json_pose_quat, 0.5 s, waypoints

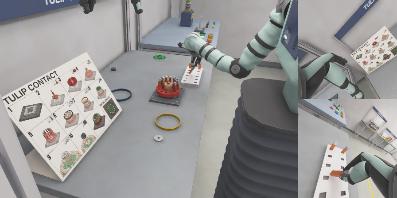R 365 -528 76, 15 -3 -99, -53 -84 -5, 2, tips 14 28 104, 14 47 105, 5 38 53. L 466 277 500, 0 0 -100, -99 -14 0, 81, tips 13 10 103, 18 -89 104, 3 -89 105. Base. Camera 266 685 563, 25 -82 -51, -95 -30 1
{"right": {"position": [0.365, -0.528, 0.076], "rotation": [0.006, -0.957, 0.279, -0.076], "gripper": 0.002, "thumb": [0.014, 0.028, 0.104], "index": [0.014, 0.047, 0.105], "middle": [0.005, 0.038, 0.053]}, "left": {"position": [0.466, 0.277, 0.500], "rotation": [0.001, -0.754, 0.657, 0.000], "gripper": 0.081, "thumb": [0.013, 0.010, 0.103], "index": [0.018, -0.089, 0.104], "middle": [0.003, -0.089, 0.105]}, "base": [0.000, 0.000, 0.000]}

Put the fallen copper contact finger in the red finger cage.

{"right": {"position": [0.381, -0.540, 0.088], "rotation": [0.068, -0.949, 0.283, 0.122], "gripper": 0.000, "thumb": [0.015, 0.038, 0.101], "index": [0.015, 0.037, 0.102]}}
